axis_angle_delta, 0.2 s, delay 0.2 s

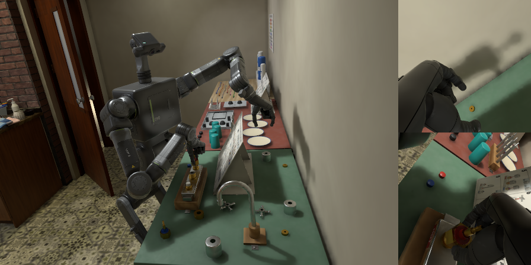R 199 44 121, 0 0 -100, -30 95 0, 18, tips 15 24 124, 15 68 125, 6 45 63, -10 43 56, -22 42 51. L 498 203 292, 0 0 -100, -92 -40 0, 35, tips 15 -13 125, 15 -81 126, 6 -43 74, -10 -40 66, -21 -39 59. Base. Camera 978 -911 747, -57 74 -36, 81 57 -11

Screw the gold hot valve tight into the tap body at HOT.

right position: 0.0 0.0 -0.9; gripper: 0.3; thumb: 0.1 2.1 -0.6; index: 0.3 -1.9 -0.6; middle: 0.0 0.0 0.0; ring: 0.0 0.0 0.0; little: 0.0 0.0 0.0
left position: 0.0 0.0 0.0; gripper: 3.5; thumb: 0.0 0.0 0.0; index: 0.0 0.0 0.0; middle: 0.0 0.0 0.0; ring: 0.0 0.0 0.0; little: 0.0 0.0 0.0
base: 0.0 0.0 0.0
